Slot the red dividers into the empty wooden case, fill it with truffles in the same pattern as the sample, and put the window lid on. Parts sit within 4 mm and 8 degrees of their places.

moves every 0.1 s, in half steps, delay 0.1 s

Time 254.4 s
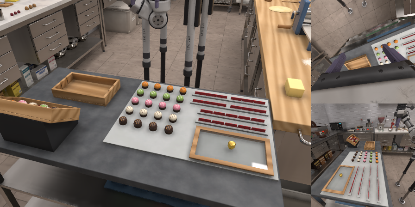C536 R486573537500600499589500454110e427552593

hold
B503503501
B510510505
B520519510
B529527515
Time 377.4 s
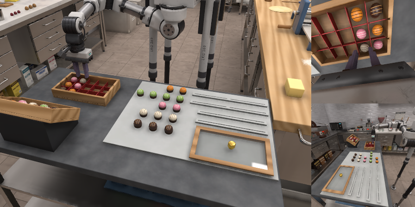C536 R419638496500600500403500523032e437575583

R592484426500442500500
R597492421500438500500
R599496421500438500500
R599498421500438498500
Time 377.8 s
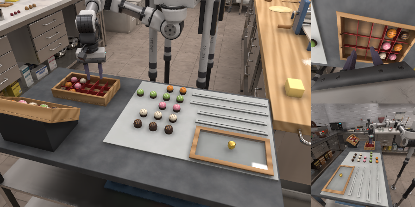C536 R437633480500600500401500483041e435573569

R599500421500438498500
R597502421500438498500
R597502421500438500500
R598504423500438500500
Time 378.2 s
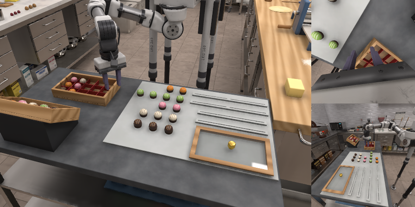C536 R459633463500600500420500440041e435574549

R598508425500438498500
R591514429500442498500
R580520435500448500500
R554524457498464500500
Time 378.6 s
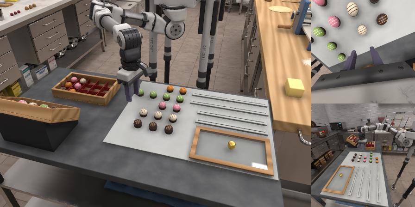C536 R480635447500600501456501410041e440577526

R528524477498482498500
R508514492
R502504500500498500500
hold
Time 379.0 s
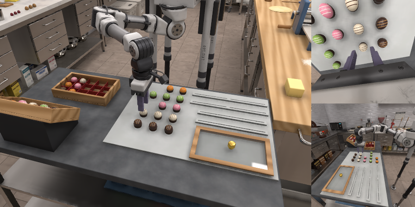C536 R488639440500600500473500404041e443581517

R500500500
hold
hold
R500512500500500500495
R498524500
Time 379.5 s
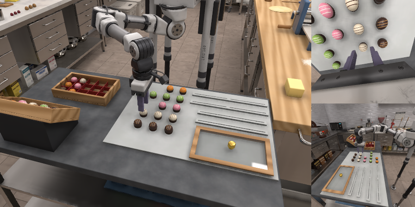C536 R488639440500600500473500404041e443580517

R498530500
R500526498
R500516500
hold
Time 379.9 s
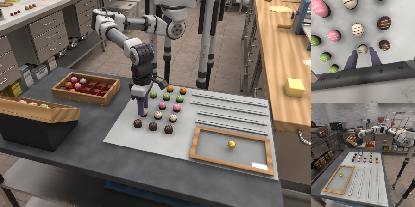C536 R488645440500600500473500404036e443583517

hold
R500500500500502500490
hold
R500500500500500500500
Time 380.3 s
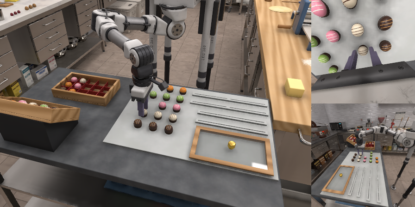C536 R488645440500600500473500404036e443583517

hold
hold
R500500500500500500496
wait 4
R500484500
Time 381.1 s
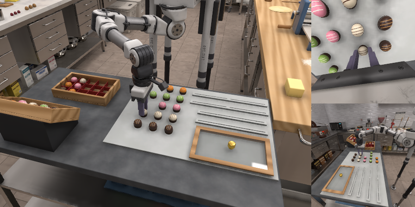C536 R488645440500600500473500404028e443583517

R496466501500502500500
R478448511500510500500
R456440522500522500500
R432450534500540500500
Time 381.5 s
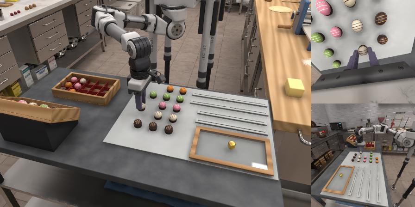C536 R484637442500600500467500405028e442580519

R418468539500556500500
R413482542500562500500
R411488542500562500500
R411494542500562500500
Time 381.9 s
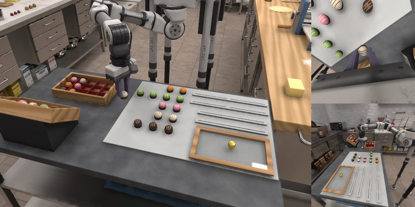C536 R464630452500600500428500431028e437574537

R411498542500562502500
R410500545500562502500
R410500545500562502500
R411502544500562500500
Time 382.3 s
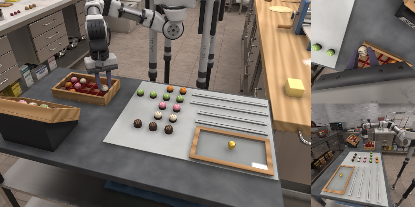C536 R447630460500600500406500466028e436573547

R411504542500560500500
R413510542500560502500
R419514541500556502500
R443516529500540500500
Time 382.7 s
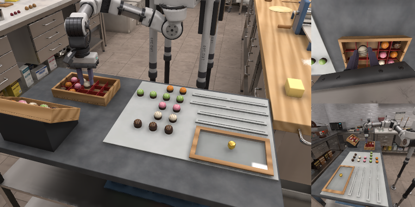C536 R428632469500600500401500512028e435572557

R467518516500522500500
R485512505500510502500
hold
hold
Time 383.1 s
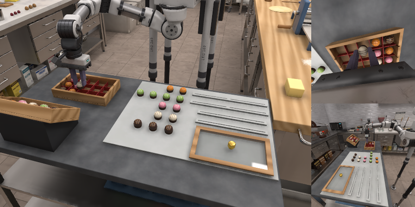C536 R421635473500600500404500528028e435573560

hold
hold
R500510500
R500520500
R500534500
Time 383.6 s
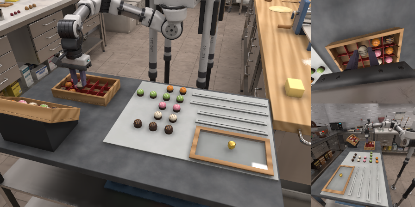C536 R421636473500600500404500527028e434574560

R500540500
R498532500
R498520500
R500510500
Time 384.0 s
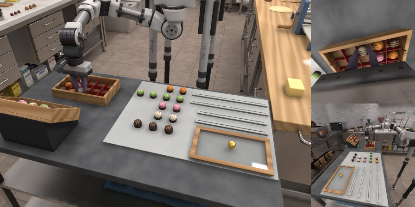C536 R421643473500600500404500527028e433577560

R502502500500500500510
R500500500500500500504
hold
hold
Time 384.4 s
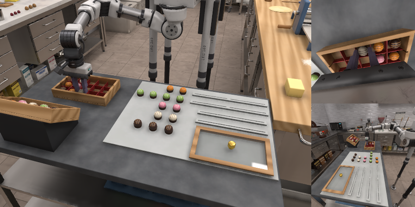C536 R421644472500600500404500527036e433577560

hold
hold
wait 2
R500484500
R505468497500496500500
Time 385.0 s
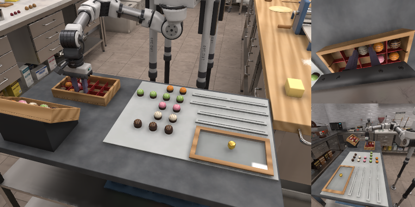C536 R421644473500600500404500527032e433577560

R526458480500486500500
R549456462500472500509
R568468448500456500500
R579482439500444498500
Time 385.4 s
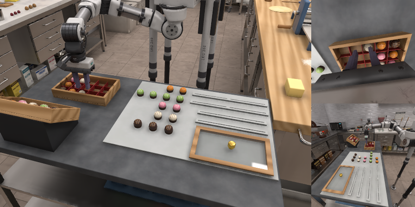C536 R426636468500600500401500517032e434574557

R584492434502438498500
R584496434502438500500
R584498436500438500500
R584500436500440498500
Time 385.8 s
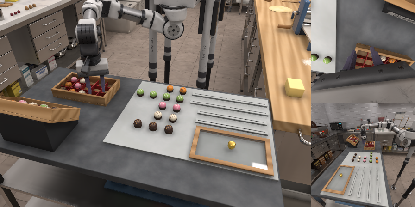C536 R446633453500600501406500466041e437575539

R584500436500440498500
R584502436500438500500
R584504436498438500500
R582508437500440498500
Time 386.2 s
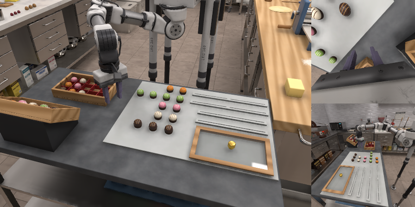C536 R462633441500600501427500431041e440577526

R579514439500442498500
R572520445500446500500
R549522462498462500500
R526524480498480500500
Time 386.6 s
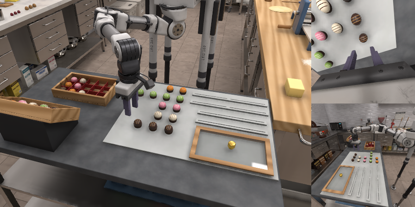C536 R481636426500600501467501405041e449581508

R508514492500492500500
hold
R500500500
hold
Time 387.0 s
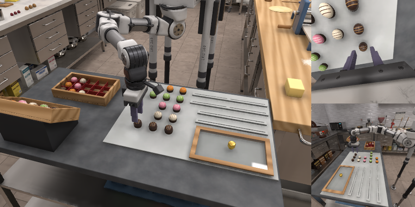C536 R483639425500600500473500404041e449582507

hold
hold
R500512500500500500495
R500524500
R500530500
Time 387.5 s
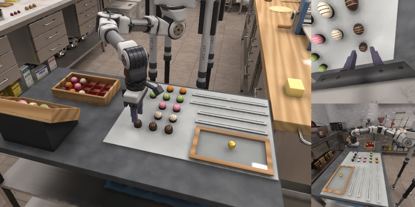C536 R483642425500600500473500404041e449584507

R500528500
R500516500
hold
hold
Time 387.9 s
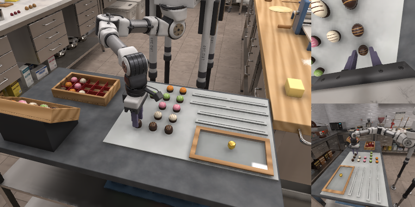C536 R483645425500600500473500404036e449585507

R500500500500500500489
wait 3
R500500500500500500497
hold
hold
R500484500
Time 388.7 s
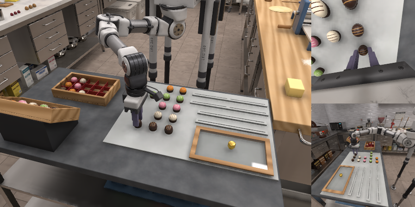C536 R483645425500600500473500404028e449585507

R497466503500502500500
R480448519498512500500
R460440540500524500500
R440450561500540500500
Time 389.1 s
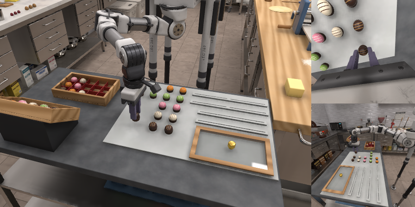C536 R480637427500600500467500406028e448582509

R426466574500556500500
R419482579500562500500
R419490579500562500500
R419496579500562500500
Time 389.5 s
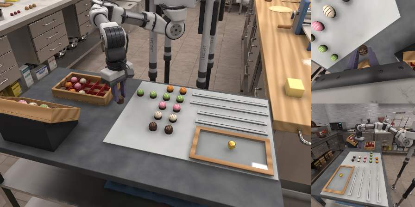C536 R462630446500600499427499431028e439575532

R419500579502562500500
R419500579502562500500
R419500579500564500500
R419502579500564500500
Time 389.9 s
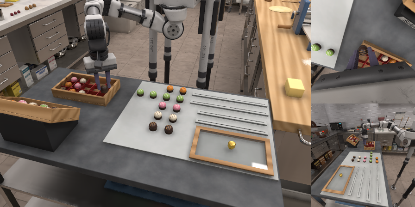C536 R446630461500600500406500467028e436573547

R421506579502562500500
R423510577502558500500
R429512569500554502500
R450516550500538502500
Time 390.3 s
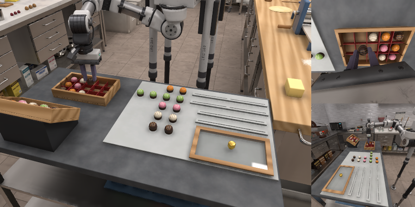C536 R429632478501600500401501513028e435571565

R474518528500520500500
R488512511500508500500
R497504503
hold
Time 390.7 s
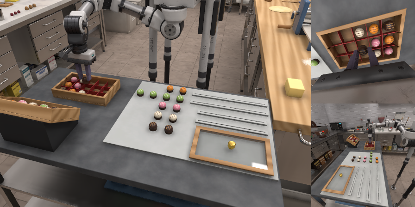C536 R424635484500600500404500527028e436572572

hold
hold
R500510500
R500520500
R500534500
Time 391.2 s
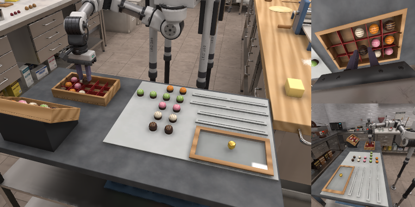C536 R424636484500600500404500527028e436572572

R500542500
R500532500
R500520500
hold
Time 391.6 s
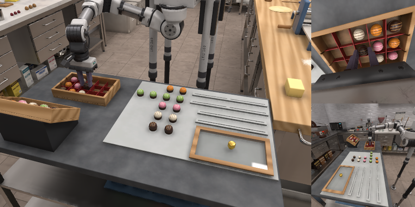C536 R424643484500600500404500527028e435576572

R500502500500500500504
hold
hold
hold
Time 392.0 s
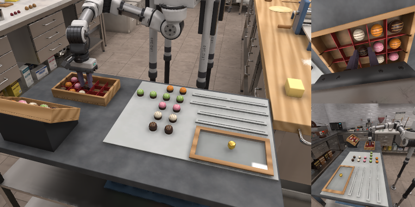C536 R424644484500600500404500527030e434576572

hold
hold
R500486500
R504470499
R524458497500488500500
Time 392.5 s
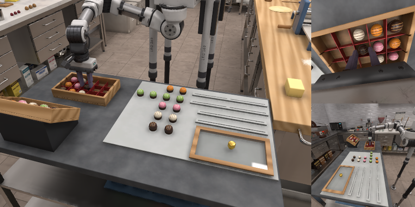C536 R424643484500600500404500527032e435576572

R546458494500474500509
R563468490500458500500
R574482490502444500500
R577492489502440500500
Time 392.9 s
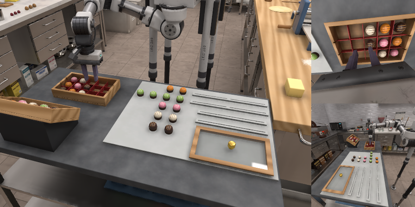C536 R435634482500600500400500503032e436572571

R577494489500440498500
R577496489500440498500
R577500489502440498500
R577502489502440500500
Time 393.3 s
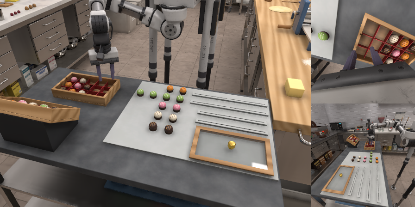C536 R450633480500600500407500463041e435572568

R577502489500440500500
R577504489500440498500
R577508489502440498500
R575514489502440498500
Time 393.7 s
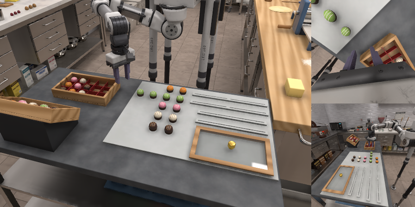C536 R469634477500600500438500422041e434575558

R570520491500442498500
R550524493500458500500
R528524496500476500500
R512514497
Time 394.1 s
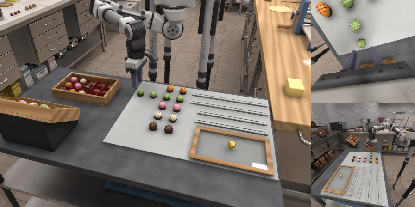C536 R482638476499600500470500404041e434578550

hold
R500500500
R500500500500500500500
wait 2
R500512500500500500495
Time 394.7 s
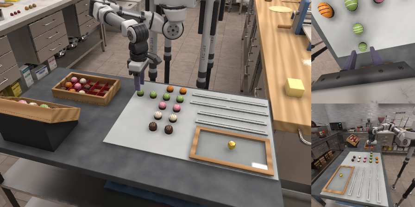C536 R483639475500600500473500404041e433579549

R500524502
R500530502
R500528502
R502516500
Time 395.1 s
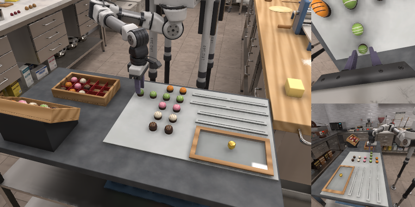C536 R483644476500600500473500404036e433581549

hold
R500500500
R500500500500500500490
hold
hold
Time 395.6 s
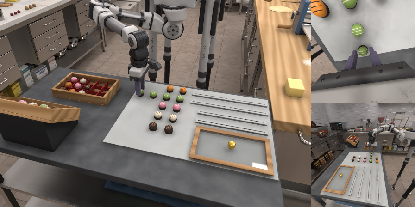C536 R483645476500600500473500404036e433581549

hold
R500500500500500500495
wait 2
R500484500
R496466501500502500500
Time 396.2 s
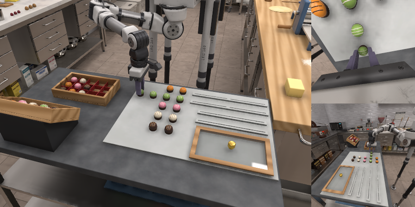C536 R483645476500600500473500404028e433581549

R481450508500510500500
R464442514500520500500
R447452518500538500500
R435468521500554500500
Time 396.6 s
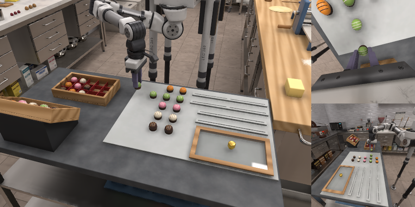C536 R479636477500600500465500406028e434577554

R428480524500560500500
R426488527500560500500
R426494527500562500500
R426496525500562502500
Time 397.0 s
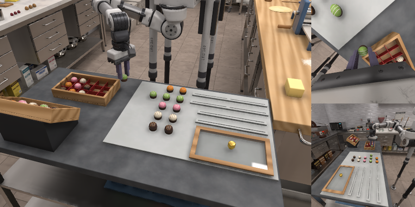C536 R464630482500600500429500429028e435573566

R426498525500562502500
R426502527500562502500
R424504527500560502500
R424504525500560502500e505504530
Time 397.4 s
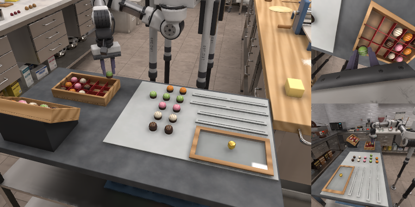C536 R448630488500600500405500470028e437571576

R428508524500562500500e495532526
R431514523500558500500e495532522
R449518518500542502500e499516515
R468518511500526502500
